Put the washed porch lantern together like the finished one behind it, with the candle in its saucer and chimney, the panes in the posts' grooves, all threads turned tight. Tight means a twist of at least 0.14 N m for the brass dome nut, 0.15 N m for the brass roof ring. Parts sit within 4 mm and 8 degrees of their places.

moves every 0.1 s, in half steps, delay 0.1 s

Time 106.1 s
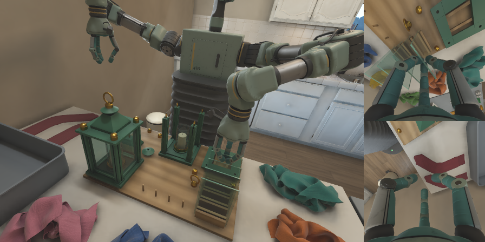C530 R423542437500600500402500478034t500475646i522513646m478513646e402497503 L543591355501600502536498593003t500512647i507495648m493496648e607508374

Lt500478487i477514481m523514481
Lt500477485i475515479m525515479
hold
Li476516480m524516480
Lt500479487i475516479
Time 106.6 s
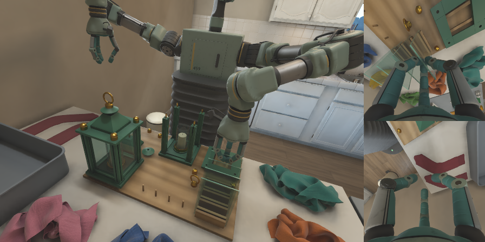C530 R423542437500600500402500478034t500475646i522513646m478513646e402497503 L543591355501600502536498593000t500509646i505496646m494496646e607508374

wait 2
L501474501
L501446501
L500412503
L498390509
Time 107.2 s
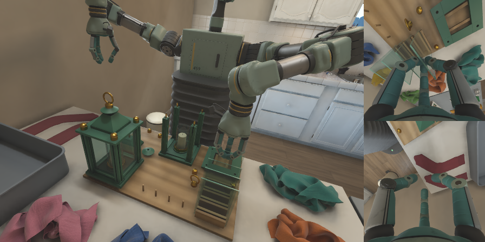C530 R423542437500600500402500478034t500475646i522513646m478513646e402497503 L543583355501600502536498593000t500509646i505496646m494496646e607504376

L485380519
L470382532m525515479
L451394547500500500500
L437408559
